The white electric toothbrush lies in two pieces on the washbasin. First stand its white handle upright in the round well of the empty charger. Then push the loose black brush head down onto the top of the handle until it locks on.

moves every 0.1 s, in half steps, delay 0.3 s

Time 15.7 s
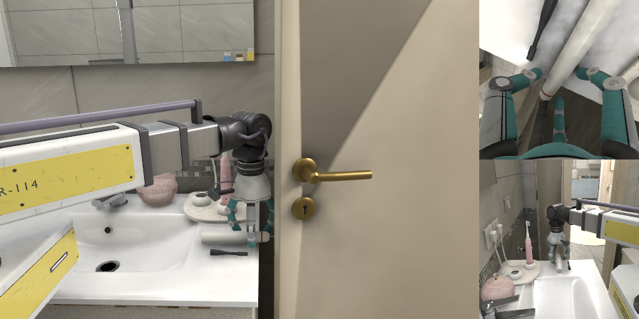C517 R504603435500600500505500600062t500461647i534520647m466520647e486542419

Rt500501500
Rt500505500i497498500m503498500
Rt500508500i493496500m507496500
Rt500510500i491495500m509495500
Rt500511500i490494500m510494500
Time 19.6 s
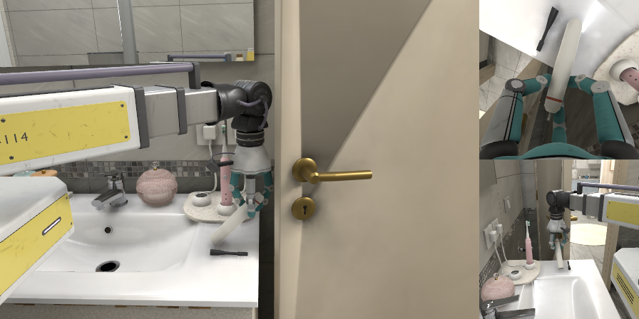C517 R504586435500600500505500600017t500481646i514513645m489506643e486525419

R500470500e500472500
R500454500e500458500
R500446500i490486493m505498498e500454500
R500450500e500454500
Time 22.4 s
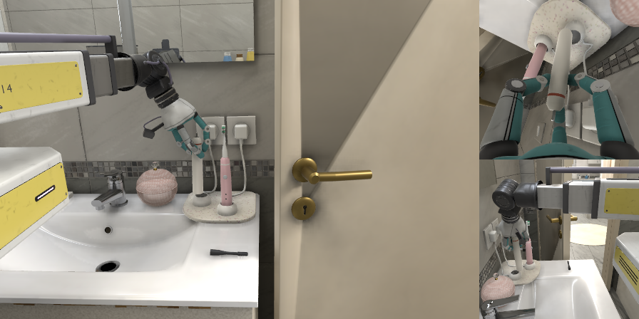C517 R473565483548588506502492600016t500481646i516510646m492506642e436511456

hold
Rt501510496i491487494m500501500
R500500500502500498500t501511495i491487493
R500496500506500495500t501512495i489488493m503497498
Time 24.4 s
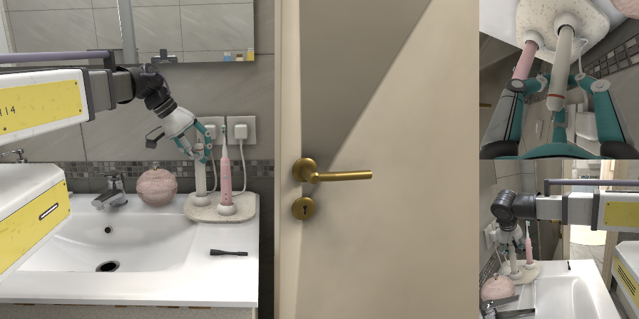C517 R473572486553584511501486599016t500481646i516511645m492506642e433521455

Rt501511495i489486492m505497497
Rt501511495
Rt501511495i489485492m502499499
Rt501507497i493492496
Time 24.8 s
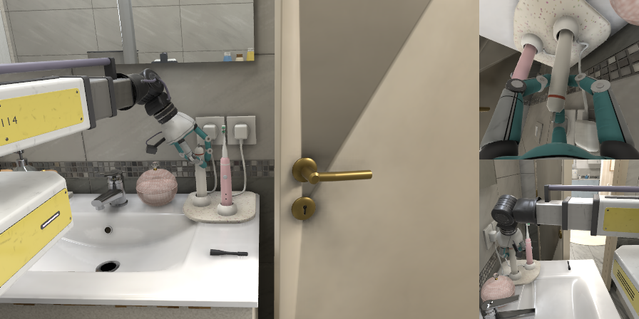C517 R473574486553584511501486599015t500481646i515511645m492505642e433522455

Rt500501499i499498499m499500500
Rt500499500i501500500m499500500
Rm499501500
Rt500499500i501500500m499501500
Rt500499500m498501500
Rt500496500i504501500m496502500
Rt500491500i509503500m489506502
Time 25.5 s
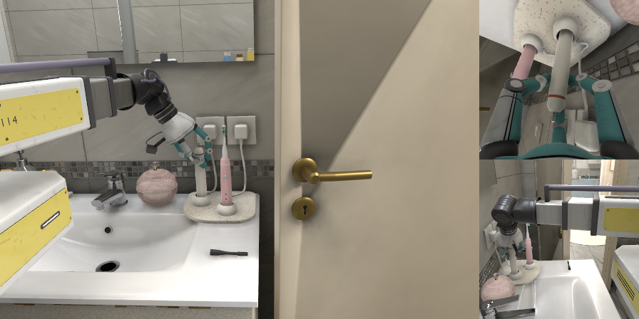C517 R473574486553584511501486599018t500480646i516513645m491505642e433522455

Rt500487500i514505501m484509504
Rt500487500i513506501m482510504
Rt500488501i512506501m484509503
Rt500489501i511506501m486508502
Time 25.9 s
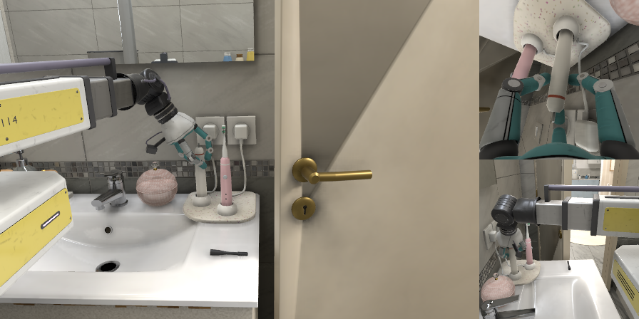C517 R473574486553584511501486599030t500474646i522514645m485509643e433522455

Rt500491501i509505501m488507501
Rt500494500i506503500
hold
hold
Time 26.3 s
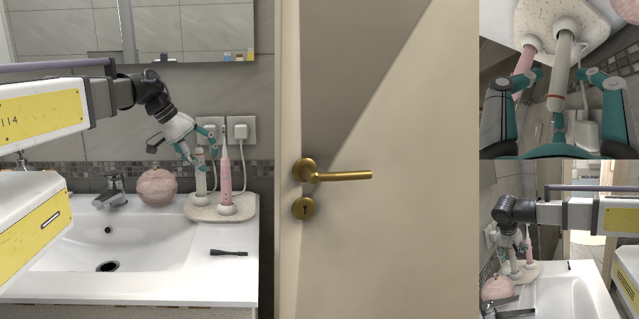C517 R473574486553584511501486599065t500459647i536521647m466520647e433522455

R498500498502500500500
R494500497506500499500
R489498495514498500500
R485494494526498503500
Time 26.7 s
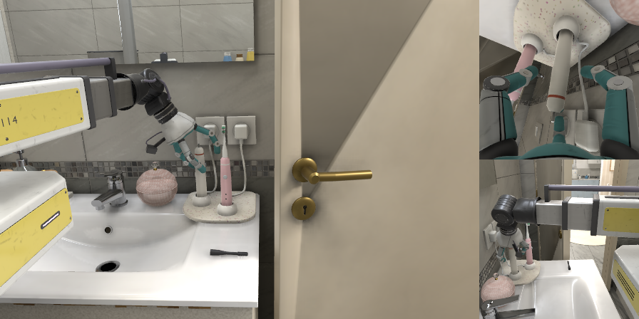C517 R473574486553584512501485599076t500454647i540523647m460523647e433522455

R487492493533502509500
R500494496534510512500
R508502495528514517500
R504512483519516524500
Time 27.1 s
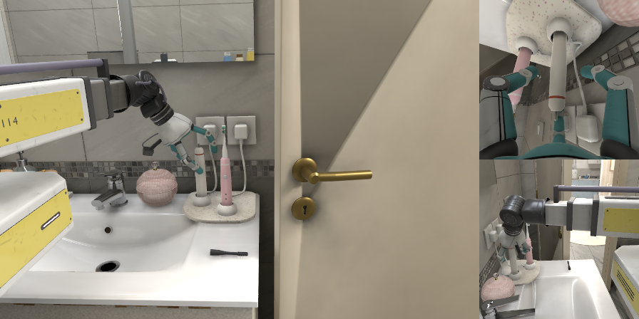C517 R470573485551582526502469595076t500454647i540523647m460523647e432522446

R490520463509514531500
R474526442502506534500
R464526427496496535500
R465524421492488535500
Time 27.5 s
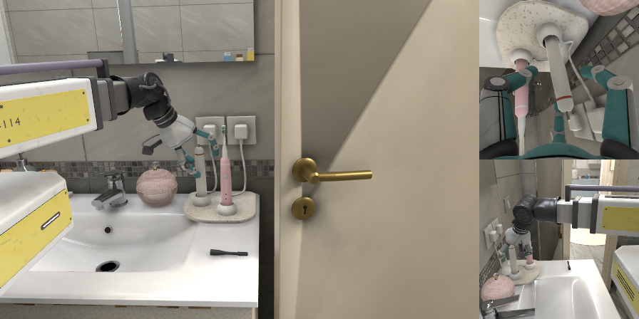C517 R470575481540585533519457588076t500454647i540523647m460523647e436522438

R477520420489482533500
R497516420487480530500
R516512420485478526500
R536510422480476520500
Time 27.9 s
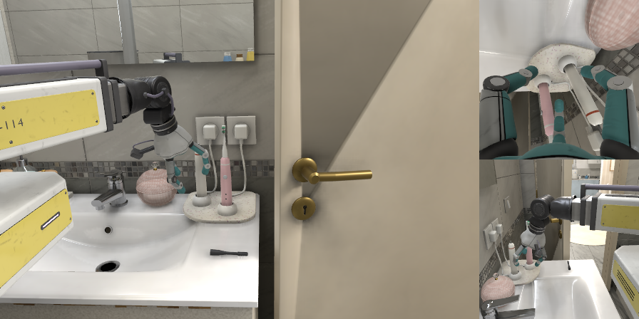C517 R463580465516594530522467592076t500454647i540523647m460523647e442522425

R547510429477478513500
R544508443476484505500
R536506456478488498500
R527504467479490494500
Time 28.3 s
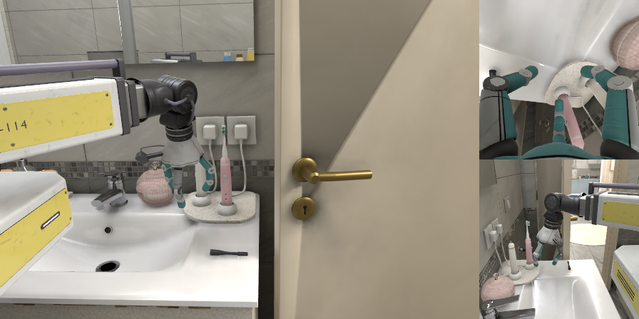C517 R468583448497598519510482598076t500454647i540523647m460523647e455522417

R520504476483492492500
R509502487
hold
hold
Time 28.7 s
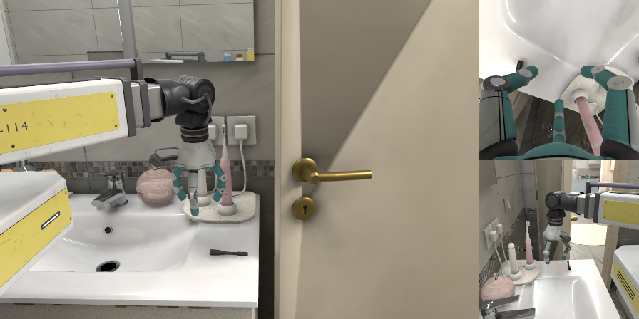C517 R475584440499600504502496600076t500454647i540523647m460523647e460522419

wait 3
Rt500496501i503502501m497502501
Rt500486503i512507503m488507503
Rt500474502i522513502m477513502
Rt500469499i526515499m475514499
Ri520512497m480512497
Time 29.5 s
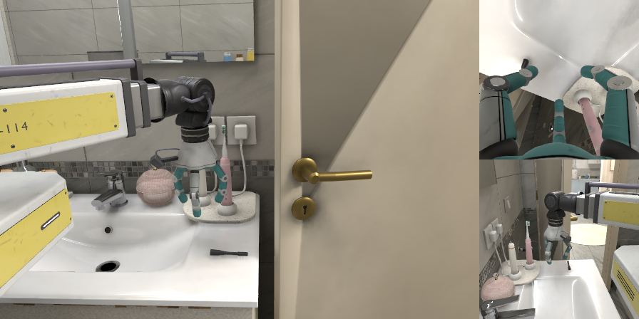C517 R475584440500600503502497600079t500452647i541524647m459524647e460522419

Rt500488497
hold
Rm498501499
Rt500499500i501500500
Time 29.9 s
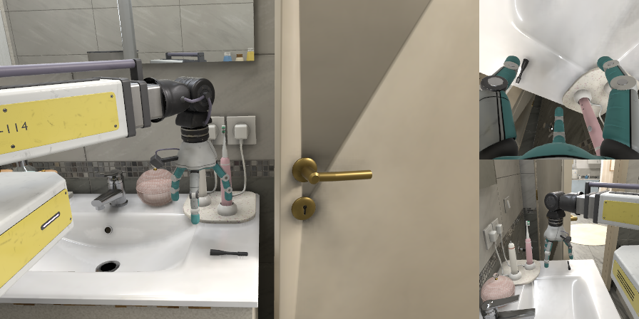C517 R475584440500600503502497600141t500420647i568540647m432539648e460522419

Rt500503500i499499500m500499500
R511498487498502502500t500509500i496497500m503498500
R525498469497502506500t500512500i493496500m507496500
R543500447497502510500t500511500i491495500m509495500
